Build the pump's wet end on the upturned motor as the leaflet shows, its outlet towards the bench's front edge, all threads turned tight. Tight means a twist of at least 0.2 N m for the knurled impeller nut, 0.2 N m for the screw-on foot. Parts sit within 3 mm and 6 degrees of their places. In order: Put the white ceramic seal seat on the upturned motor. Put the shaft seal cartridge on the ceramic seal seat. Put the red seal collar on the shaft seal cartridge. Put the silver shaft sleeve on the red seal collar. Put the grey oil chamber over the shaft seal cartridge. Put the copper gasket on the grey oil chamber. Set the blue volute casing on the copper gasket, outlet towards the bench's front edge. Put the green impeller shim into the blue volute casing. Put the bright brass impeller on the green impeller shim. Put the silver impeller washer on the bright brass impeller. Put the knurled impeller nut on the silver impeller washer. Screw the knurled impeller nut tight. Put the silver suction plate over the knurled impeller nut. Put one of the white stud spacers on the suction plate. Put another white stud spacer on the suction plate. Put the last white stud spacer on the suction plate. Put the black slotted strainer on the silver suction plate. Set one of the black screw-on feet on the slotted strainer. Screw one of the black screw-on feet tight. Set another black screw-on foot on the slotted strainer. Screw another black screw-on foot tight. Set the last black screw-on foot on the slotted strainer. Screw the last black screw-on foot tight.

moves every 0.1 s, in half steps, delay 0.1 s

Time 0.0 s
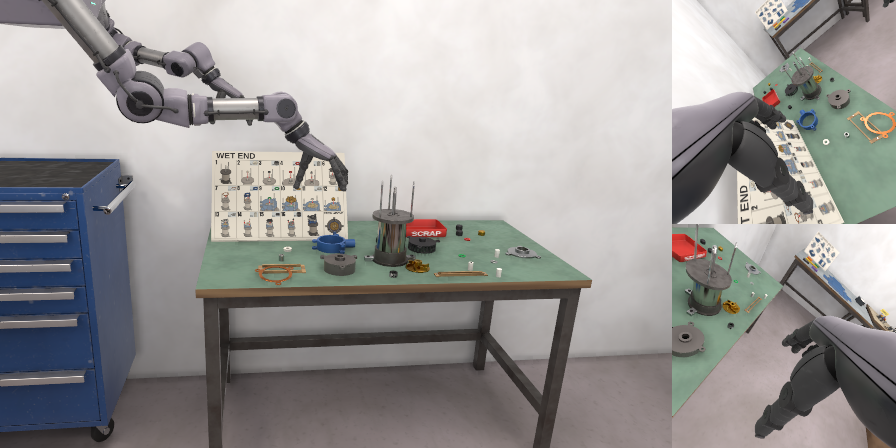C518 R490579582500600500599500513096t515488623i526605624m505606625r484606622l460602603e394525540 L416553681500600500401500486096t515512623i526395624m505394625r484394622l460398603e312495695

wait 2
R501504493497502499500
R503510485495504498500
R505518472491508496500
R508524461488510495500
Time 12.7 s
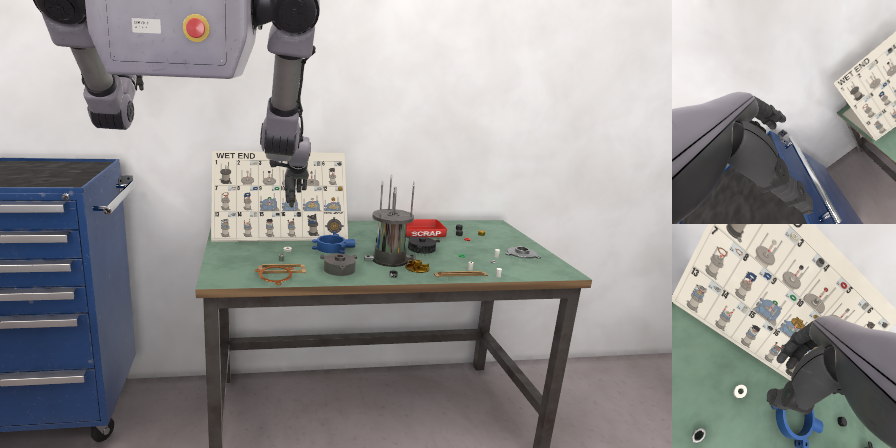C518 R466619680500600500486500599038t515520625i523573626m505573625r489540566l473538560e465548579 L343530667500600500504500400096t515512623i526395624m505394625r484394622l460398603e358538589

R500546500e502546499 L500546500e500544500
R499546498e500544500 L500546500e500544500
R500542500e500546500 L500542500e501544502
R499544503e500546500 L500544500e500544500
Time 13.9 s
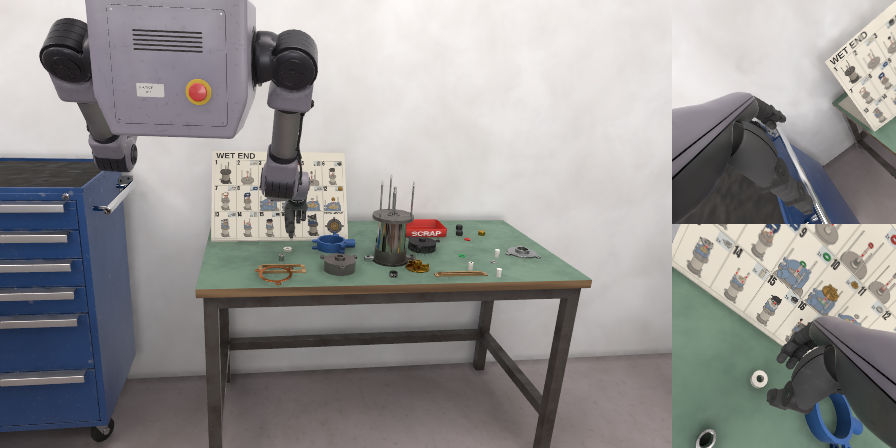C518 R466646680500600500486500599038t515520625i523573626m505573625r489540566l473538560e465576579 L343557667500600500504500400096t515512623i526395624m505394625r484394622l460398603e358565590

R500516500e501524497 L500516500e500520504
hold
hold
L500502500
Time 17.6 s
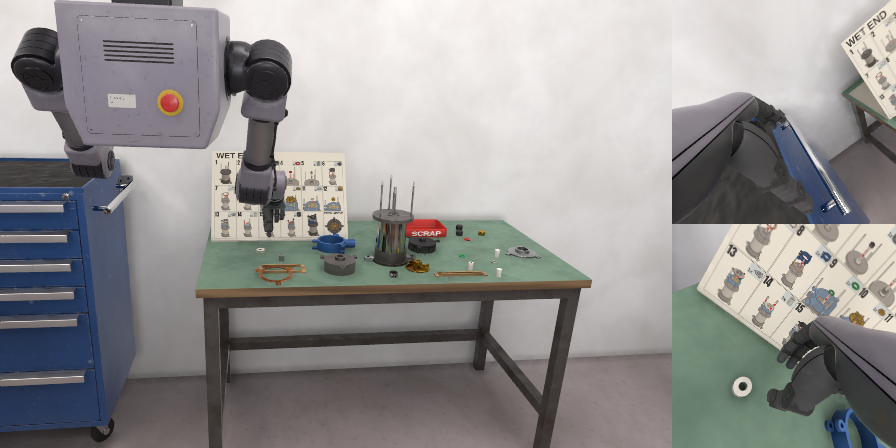C518 R449645682501600500485500599038t515520624i523573625m505573625r489540566l473538560e451581579 L330560665500600500505500400096t515512623i526395624m505394625r484394622l460398603e345570588

hold
hold
hold
L500500500
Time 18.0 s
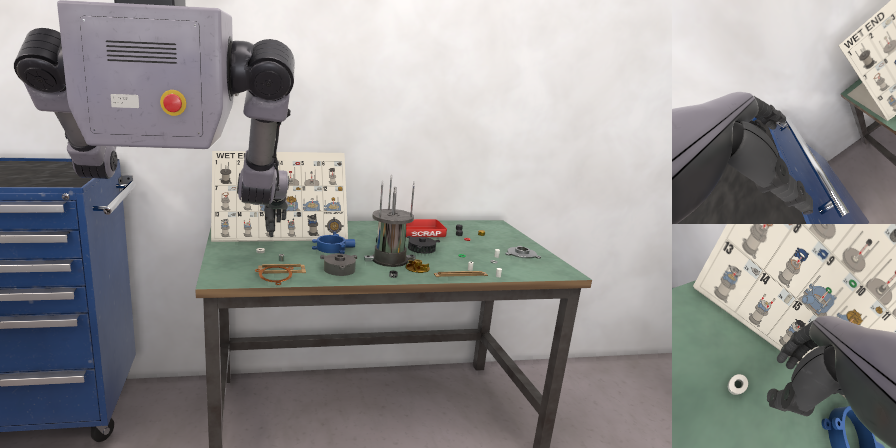C518 R449645682500600500484500599038t515520624i523573625m505573625r489540566l473538560e451581579 L330560665500600500505500400096t515512623i526395624m505394625r484394622l460398603e345570588

hold
hold
hold
R500498500500490500500
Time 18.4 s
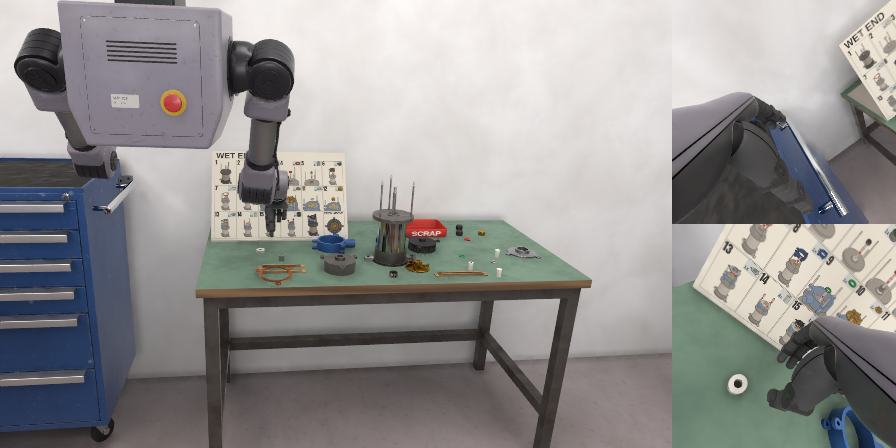C518 R449645682500600500485500599038t515520624i523573625m505573625r489540566l473538560e451581579 L330560665500600500505500400096t515512623i526395624m505394625r484394622l460398603e345570588

R499496498500480500500
R499494498500472500500
R497496495500470500500
R491498487500466500500
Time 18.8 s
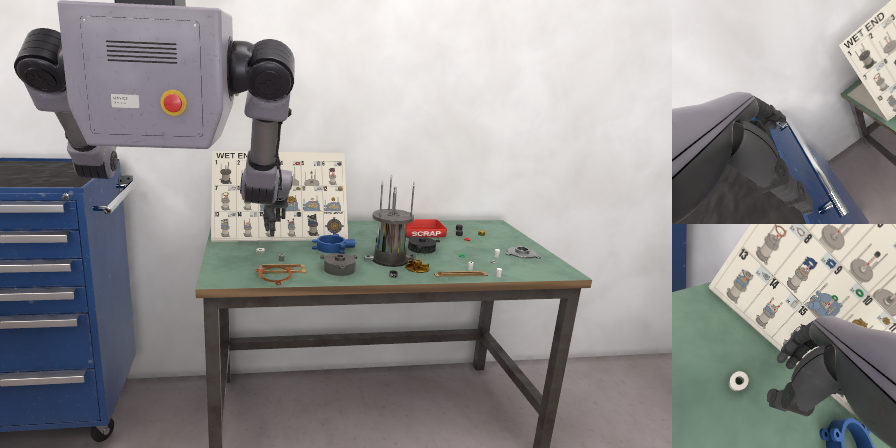C518 R448644681501600500470500595038t515520624i523573625m505573625r489540566l473538560e452581580 L330560665500600500505500400096t515512623i526395624m505394625r484394622l460398603e345570588

R484502479500466500500
R480508477498466501500
R479514477498468501500
R483518486501474502500
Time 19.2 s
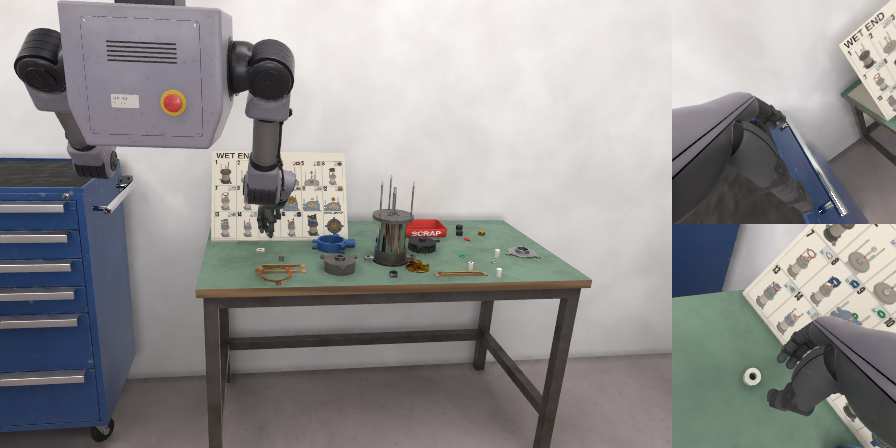C518 R445645677501600500448501586038t515520624i523573625m505573625r489540566l473538560e454581579 L329560665500600500505500400096t515512623i526395624m505394625r484394622l460398603e345570588

R492524493501480502500
R499518498500488500500
hold
hold
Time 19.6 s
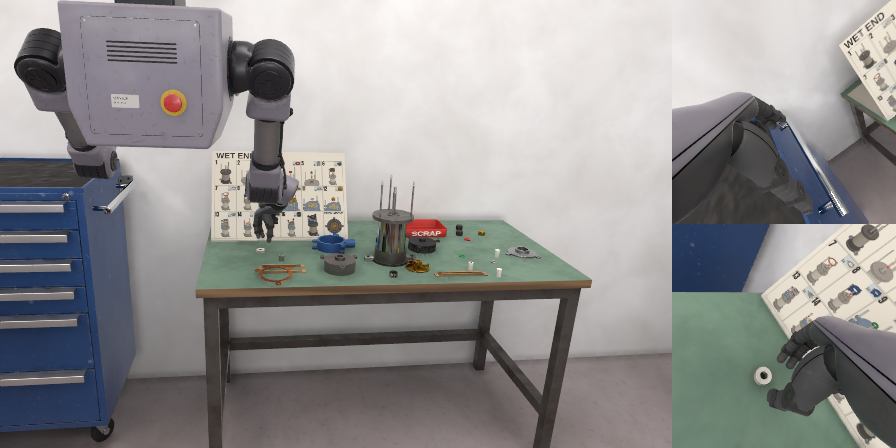C518 R444649676501600500438500579038t515520624i523573625m505573625r489540566l473538560e455580581 L330560665500600500505500400096t515512623i526395624m505394625r484394622l460398603e345570588

hold
R489518501498500501500
R480536502497500499500
R479544503
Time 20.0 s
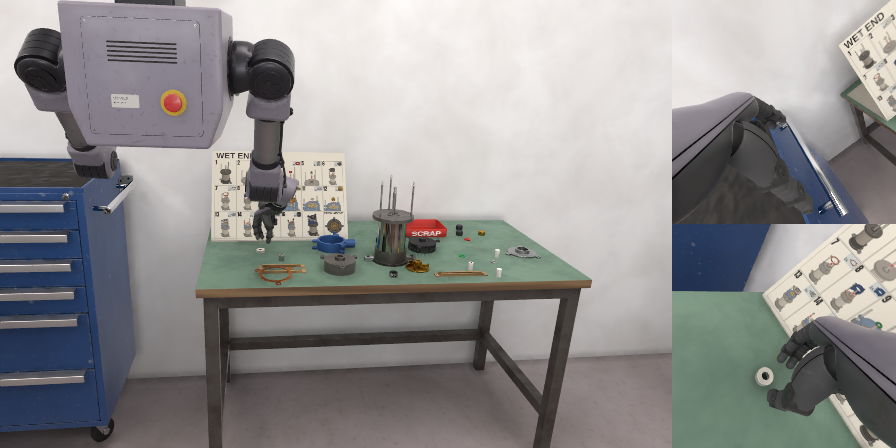C518 R442651676500600499438501578038t515520624i523573625m505573625r489540566l473538560e455580581 L330560665500600500505500400096t515512623i526395624m505394625r484394622l460398603e345570588

R485542501499500498500
R494532501
R498522501
R500512500
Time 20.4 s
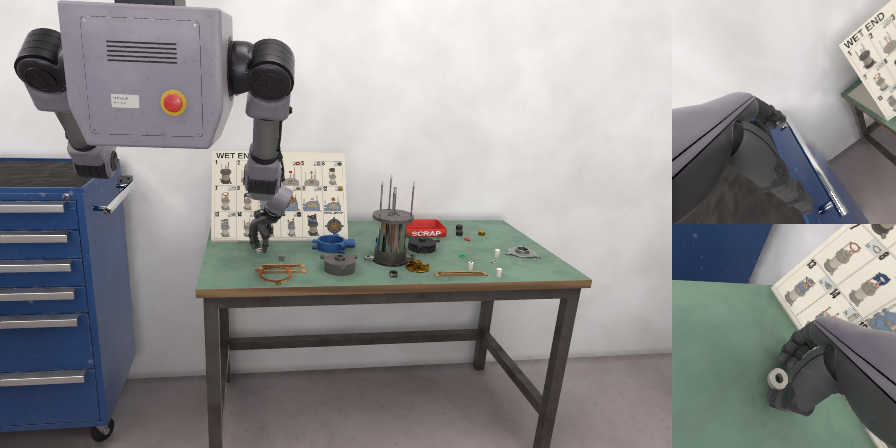C518 R440659676501600499438502578038t515520624i523573625m505573625r489540566l473538560e453576587 L330560665500600500505500400096t515512623i526395624m505394625r484394622l460398603e345570588

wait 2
Rt500501500i500500501m500499500
Rt500504500i500496500m500496500
hold
Ri500495500m500496500
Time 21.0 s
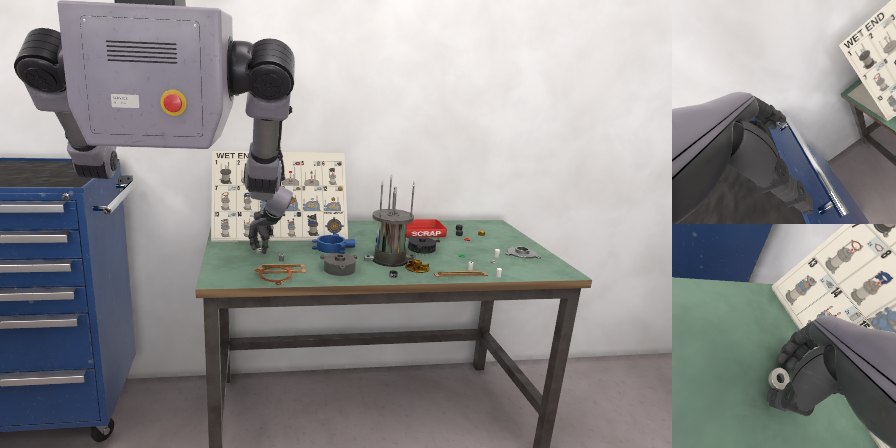C518 R440659677501600499438501578036t515521624i523572625m505572625r489540566l473538560e453575587 L329560665500600500505500400096t515512623i526395624m505394625r484394622l460398603e345570588

Rt500503500i500495500m500496500
Rm500496500
Rt500503501i499494500m500496501
Rt500503500m500496500
